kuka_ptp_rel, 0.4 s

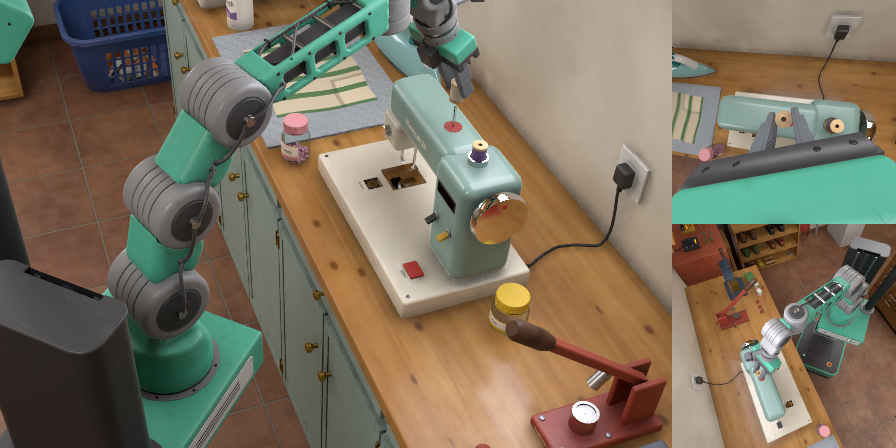R joints 26 15 11 60 0 69 0, 621 -267 366, 39 -18 -90, -43 -90 0, 26. Torso joints 535. Camera -733 -633 1302, 68 29 -68, 42 -91 2

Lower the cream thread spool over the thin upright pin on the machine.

PTP_REL {A1 -0.04, A2 -1.08, A3 1.04, A4 1.87, A5 0.06, A6 -1.83, A7 -0.02}
GRIP(19.9)
